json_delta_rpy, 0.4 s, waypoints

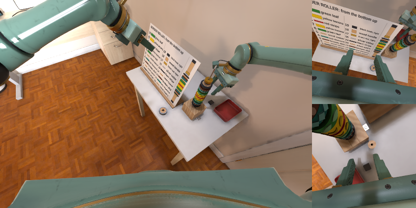R 529 -314 842, -6 30 -95, 98 18 -1, 42. L 580 12 1069, 35 -55 -76, -84 -54 0, 48. Base. Camera 146 -3 1330, 53 -2 -85, -5 -100 0

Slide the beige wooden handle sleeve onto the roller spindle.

{"right": {"position": {"x": 20.7, "y": 37.6, "z": -53.3}, "rotation": {"roll": 2.3, "pitch": 0.0, "yaw": 29.4}}, "left": {"position": {"x": 0.0, "y": 0.1, "z": 0.0}, "rotation": {"roll": -0.1, "pitch": 0.0, "yaw": 0.0}}}
